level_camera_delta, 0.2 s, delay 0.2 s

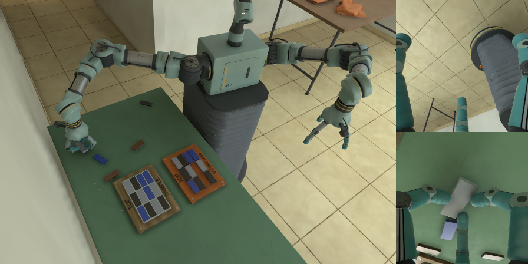R -437 1005 735, 0 100 0, 70 0 72, 30, tips 0 -25 133, 17 12 132, -19 12 132. L 540 752 656, 0 100 0, -91 0 -41, 142, tips 0 82 147, 71 -41 147, -71 -41 147. Base. Camera 1830, 6 76 65, 100 -8 0

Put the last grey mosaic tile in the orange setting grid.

R589479477500504500486t500504499i499498499m501498499 L500500500500500500500 B500500500
